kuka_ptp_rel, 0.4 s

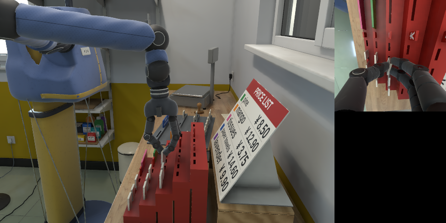R joints 113 67 -119 100 -78 1 115, 728 -588 183, 9 -6 -99, 99 13 8, 0, tips 0 -13 176, 15 10 178, -15 8 178. Torso joints 832. Base. Camera 950 -1421 586, -23 92 -30, 97 24 -1

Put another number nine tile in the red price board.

PTP_REL {A1 0.04, A2 0.19, A3 0.07, A4 0.03, A5 0.09, A6 0.17, A7 -2.29}
